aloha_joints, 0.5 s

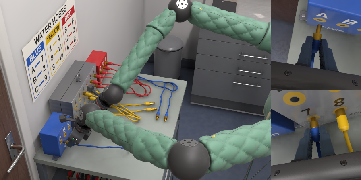R joints 105 6 -126 81 63 -47 101, 975 127 57, 66 7 -74, -6 -99 -14, 15. L joints 107 43 -121 89 -99 49 -132, 972 305 83, 47 -3 -88, -6 -100 1, 14. Torso joints 629. Base. Camera 500 1300 1238, 15 -76 -63, -98 -20 1
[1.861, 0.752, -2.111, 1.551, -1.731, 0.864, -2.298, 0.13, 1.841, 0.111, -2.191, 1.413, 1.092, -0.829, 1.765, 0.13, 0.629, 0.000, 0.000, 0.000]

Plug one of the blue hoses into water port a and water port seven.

[1.857, 0.743, -2.110, 1.536, -1.727, 0.867, -2.307, 0.00, 1.841, 0.111, -2.191, 1.414, 1.088, -0.827, 1.767, 0.00, 0.629, 0.000, 0.000, 0.000]
